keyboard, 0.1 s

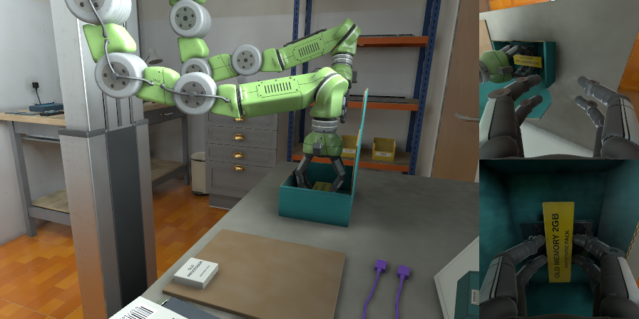R 205 302 812, 0 100 0, -93 0 36, 42, tips 18 -29 147, 18 29 147, -18 29 147, -18 -29 147. L 286 142 1010, -13 93 -35, 34 37 86, 55, tips 18 36 146, 18 -35 146, -18 -35 146, -18 35 146. Base. Camera 1189, 0 27 96, 100 -1 0

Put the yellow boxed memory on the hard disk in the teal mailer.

R> z11 thumb 0 -5 0 index 0 4 0 middle 0 4 0 ring 0 -4 0
